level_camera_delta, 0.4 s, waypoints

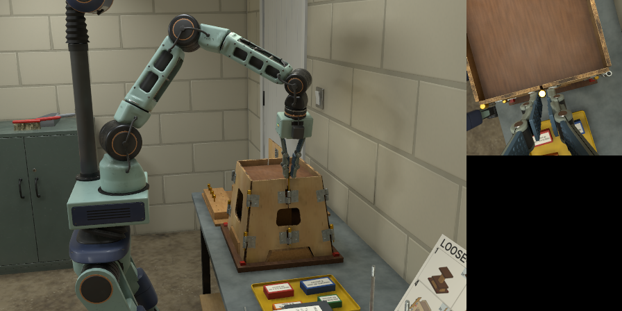R 164 437 1507, -5 98 21, 99 2 17, 11. Base. Camera 742, 0 25 97, 100 2 0

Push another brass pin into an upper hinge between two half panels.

R499504499500500500489 B500500500
